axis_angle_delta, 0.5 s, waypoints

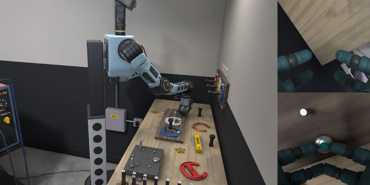R 516 -38 19, 2 1 -100, 80 60 2, 17, tips 19 -16 108, 19 17 109, -19 4 107, -19 -5 107. L 424 278 111, 39 5 -92, -85 -36 -38, 32, tips 19 24 109, 19 -24 109, -19 -25 109, -19 24 109. Base. Camera -154 -1258 609, 24 92 -30, 97 -25 3

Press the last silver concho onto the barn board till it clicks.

right position: 0.1 0.0 0.4; gripper: 2.2; thumb: 0.0 -0.3 0.1; index: 0.0 0.4 0.1; middle: 0.0 0.3 0.0; ring: 0.0 -0.3 0.0
left position: -0.1 0.0 0.0; rotation: 0.76 -0.64 0.05 0.1; thumb: 0.0 0.0 0.0; index: 0.0 0.0 0.0; middle: 0.0 0.0 0.0; ring: 0.0 0.0 0.0
base: 0.0 0.0 0.0
